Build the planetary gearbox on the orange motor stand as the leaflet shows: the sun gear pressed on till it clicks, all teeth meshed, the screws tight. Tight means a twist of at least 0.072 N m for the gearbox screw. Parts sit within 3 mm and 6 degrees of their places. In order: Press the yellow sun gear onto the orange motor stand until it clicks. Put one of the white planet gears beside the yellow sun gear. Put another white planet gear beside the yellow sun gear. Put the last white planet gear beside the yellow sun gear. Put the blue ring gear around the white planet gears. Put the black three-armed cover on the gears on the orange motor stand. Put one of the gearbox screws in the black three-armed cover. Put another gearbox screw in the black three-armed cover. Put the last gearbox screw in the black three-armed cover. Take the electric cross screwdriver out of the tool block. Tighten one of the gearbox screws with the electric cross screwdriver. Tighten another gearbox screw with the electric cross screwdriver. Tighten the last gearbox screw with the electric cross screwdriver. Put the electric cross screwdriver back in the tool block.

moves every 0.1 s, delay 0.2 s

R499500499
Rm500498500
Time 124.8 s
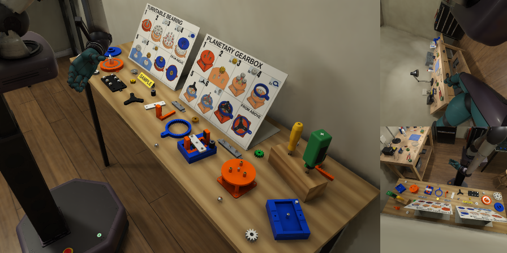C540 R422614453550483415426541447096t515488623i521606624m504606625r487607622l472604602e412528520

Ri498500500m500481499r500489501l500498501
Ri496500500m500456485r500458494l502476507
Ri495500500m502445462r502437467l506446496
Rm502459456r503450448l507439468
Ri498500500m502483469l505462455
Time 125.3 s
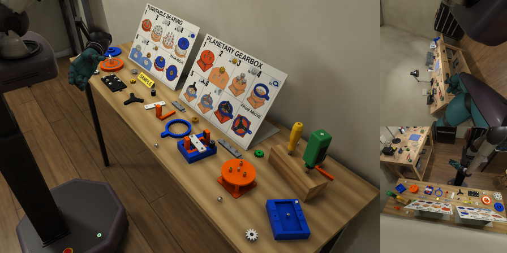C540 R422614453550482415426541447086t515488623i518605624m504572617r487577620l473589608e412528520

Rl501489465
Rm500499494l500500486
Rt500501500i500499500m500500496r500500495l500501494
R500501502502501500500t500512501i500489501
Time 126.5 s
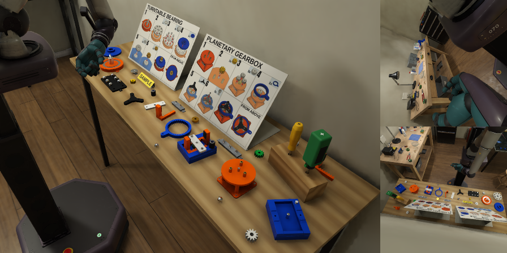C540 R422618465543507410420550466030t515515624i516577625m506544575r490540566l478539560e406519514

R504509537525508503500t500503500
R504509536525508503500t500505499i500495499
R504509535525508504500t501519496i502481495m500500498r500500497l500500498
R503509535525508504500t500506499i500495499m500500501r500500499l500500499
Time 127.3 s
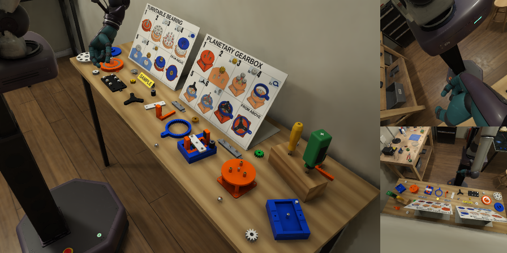C540 R424626489525557421414550509017t515524624i516569624m506544574r490540565l479539559e400511501

R503510534526509504500
R503511534525508504500
R504511534525508504500
R503511534525508504500
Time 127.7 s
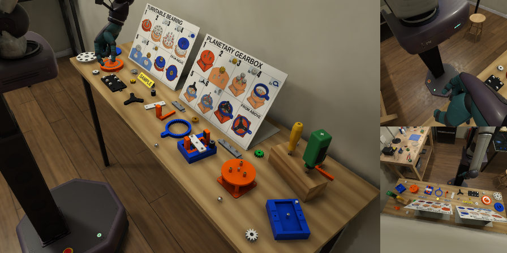C540 R425630500516577438414542530023t515520624i515573625m506544574r490541566l479539559e400510496

R503511534526508504500
R503511533526508503500
R503511533526508503500
R503512533525509503500
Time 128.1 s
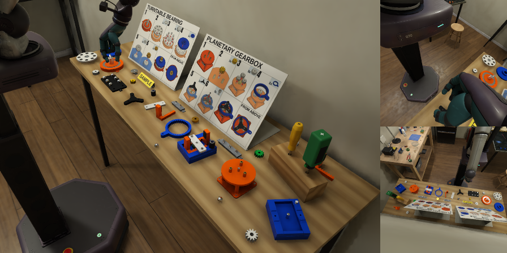C540 R426634513508591460416528546023t515520624i515573625m506544574r490541566l479539559e403511492

R503512533525509504500
R502511529523508504500
R501509524519506503500
R500506516513504502500
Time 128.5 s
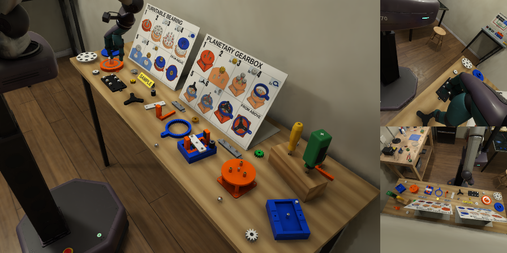C540 R427638524502599485420511559023t515520624i515573625m506544574r490541566l479539559e408514486

hold
R499501503504501500500
R499500501
hold
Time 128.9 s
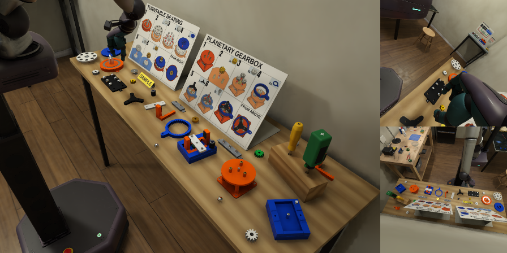C540 R427640530500600499423500564023t515520624i515573625m506544574r490541566l479539559e413517481

hold
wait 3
R498499498
hold
hold
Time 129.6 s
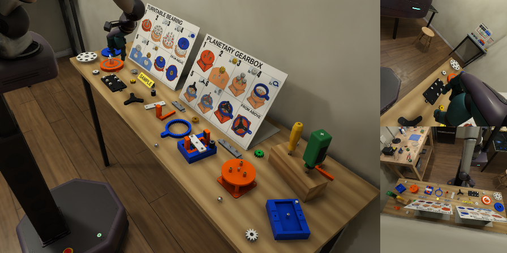C540 R427640530500600500423500564023t515520624i515573625m506544574r490541566l479539559e413518480

hold
R500501500
R500505503500501500500
R501511508500503500500
R502523518500507500500
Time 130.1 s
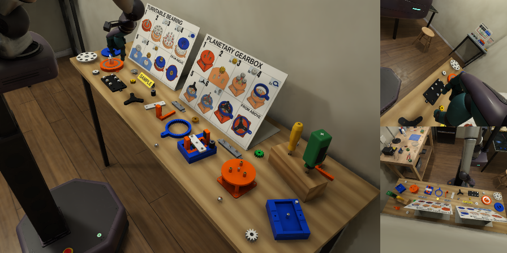C540 R427640530500600500423500564023t515520624i515573625m506544574r490541566l479539559e413517480

R504533528500512500500
R505543538500516500500
R507548545500519500500
R507551548500520500500
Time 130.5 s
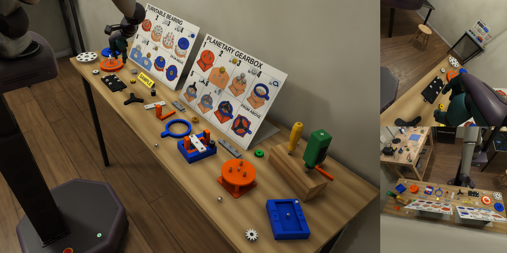C540 R428646535500600500427500568023t515520624i515573625m506544574r490541566l479539559e418522482

R507552548500520499500
R506551542500519499500
R504548533500517499500e526545516
R503540521501513499500e520538510
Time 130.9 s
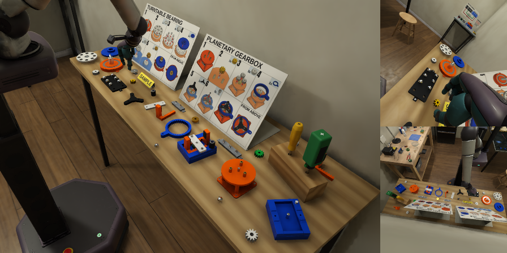C540 R431662549499600500442500582023t515520624i515573625m506544574r490541566l479539559e429535489

R501530511501509499500e515529504
R500518504e509518501
Re505510499
R500503500
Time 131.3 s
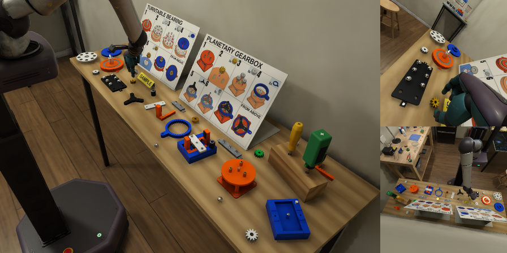C540 R432676558500600500456500590023t515520624i515573625m506544574r490541566l479539559e436547493

hold
hold
hold
R499500500500497500500
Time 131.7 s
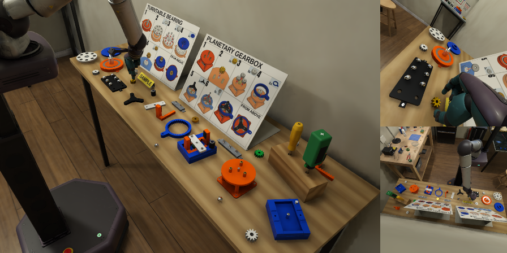C540 R432678558500600500458500591023t515520624i515573625m506544574r490541566l479539559e438549493

R499502500500493500500
R498504501500487500500
R498506502500482500500
R498508502500478500500
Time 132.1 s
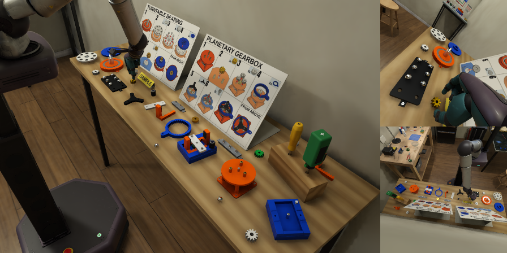C540 R432678559500600500454500589023t515520624i515573625m506544574r490541566l479539559e438550494

R498509502500478500500
R499512501500482500500
R499514501500487500500
R499516500
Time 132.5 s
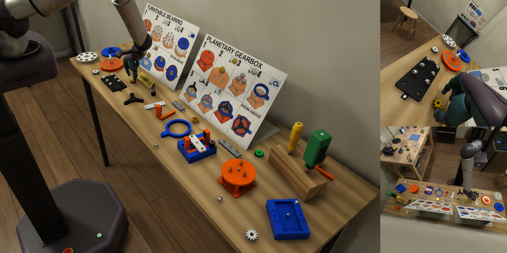C540 R432681560500600500435500576023t515520624i515573625m506544574r490541566l479539559e438552500

R499514499
R500510499
hold
hold
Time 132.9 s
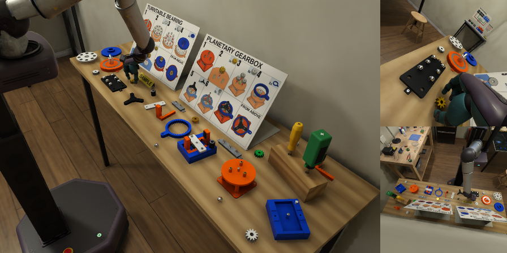C540 R432686560500600500429500571023t515520624i515573625m506544574r490541566l479539559e439557503

Rt500506500i500494500
R499500499t500512500i501488500
Rt500512500i501488500
Rt500502500i500498499
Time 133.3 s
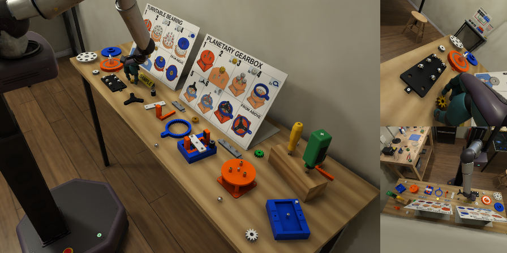C540 R432687560500600500429500571019t515523624i515571626m506544574r490541566l479539559e439558503

Rt500503499i500495498m500500499r500500499l500500499
Rt501507498i501492497m500500497r500500497l500500497
Rl501500497
Rm500500497r500500497
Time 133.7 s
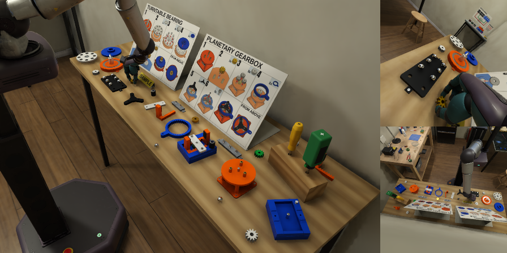C540 R432687560500600500429500571010t515529624i516564625m506544574r490541566l479539559e439558503

Rm500500497r500500497l501501497
Rm500500497
Rm500500497r500500497l500500498
Rt500508498i500494499m500500497r499500497l500500498
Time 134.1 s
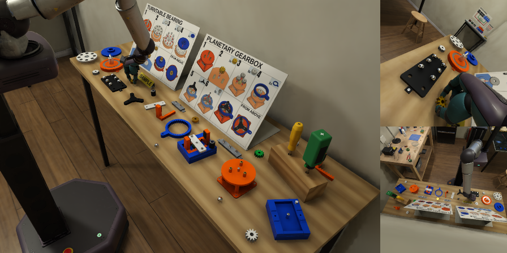C540 R432687560500600500429500571009t515529624i516563625m506544570r491540562l479540555e439558503

hold
R499498500m500500497r500501497l500501498
R499494500
R499488500500501500500t501506498i501493498m500500497r500501498l500501499
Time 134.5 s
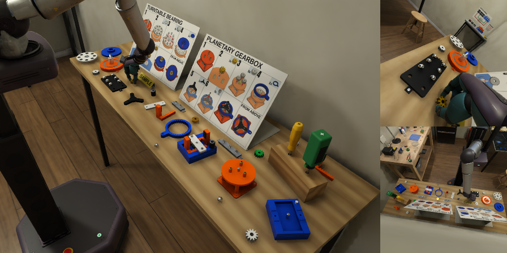C540 R432687560500600500429500571009t515530624i515563625m506544566r490540559l479540553e439558503

R500483499500506500500
R500480499500513500500
R500480498500519500500m500501499r500502499l500501499
R499481499500522500500
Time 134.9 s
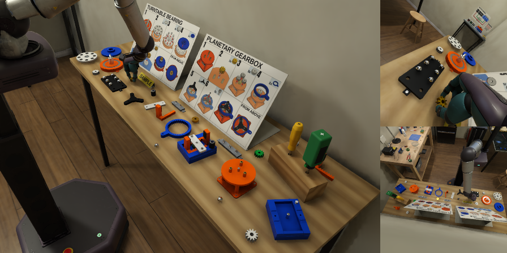C540 R432683560500600500431500573009t515530624i515563625m506544563r490541557l478541551e438555503

R499482499500523500500
R499482499500524500500
R500482499500524500500
R500482499500524500500
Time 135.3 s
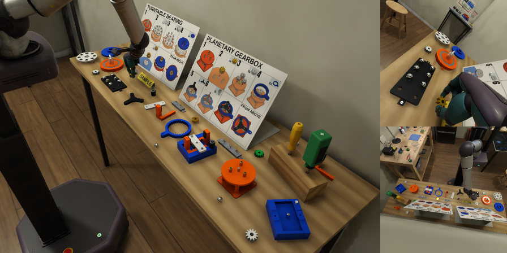C540 R432677560500600500450500587010t515530624i515563625m506545562r490543556l478542551e437550497

R500482499500524500500
R499483499500524500500
R499482499500524500500
R499483499500524500500
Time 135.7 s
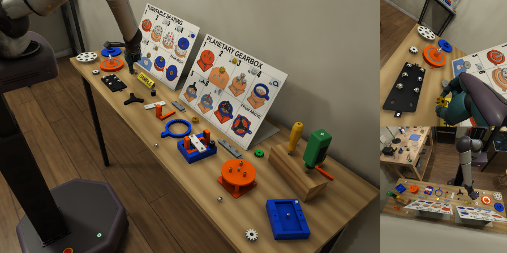C540 R432672560500600500475500597010t515530624i515563625m506545562r490543556l478542551e436546489

R499482499500523500500
R499483499500523500500e503510465
R499486499500519499500e504512469
R499489499500515499500
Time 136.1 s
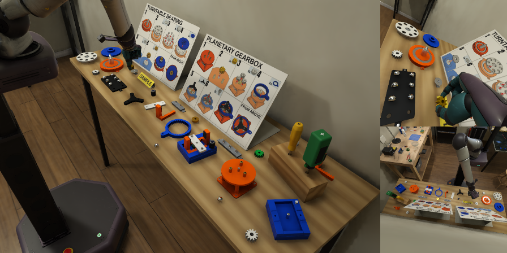C540 R432667560500600500500500600010t515530624i515563625m506545562r490543556l478542551e436545480

hold
R499496500501505500500
hold
hold
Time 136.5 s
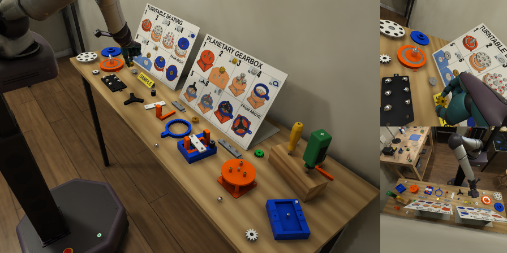C540 R432664560500600500516500599010t515530624i515563625m506545562r490543556l478542551e437548471

R499499499500500500500
hold
hold
hold
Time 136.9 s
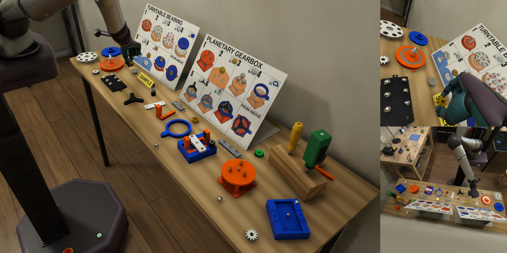C540 R432663560500600500517500599010t515530624i515563625m506545562r490543556l478542551e437549470

B500495500
B500485500
B500473500
B500463500
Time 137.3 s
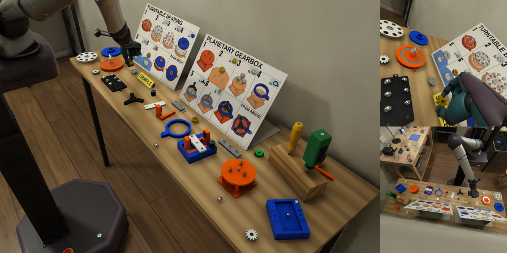C540 R432663559500600500517500599010t515530624i515563625m506545562r490543556l478542551e438549470

B501454500
B501446500
B501439500
R500500499 B500435499
